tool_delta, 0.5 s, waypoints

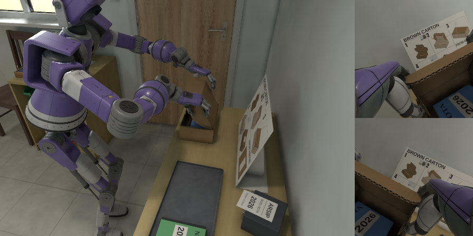R 93 611 919, 32 93 17, 94 -30 -14, 48, tips 14 16 125, 21 79 125, 4 78 125, -13 79 122. L 141 611 1127, 23 93 -30, -91 32 28, 49, tips 16 -15 125, 21 -79 125, 4 -78 125, -12 -78 121. Base. Camera 774, 0 57 82, 100 0 0

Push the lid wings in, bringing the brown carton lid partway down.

R489460538481500500502t504498500i499499500r500500500 L489538536517500500501t501501500i499502500r500500500 B500500500
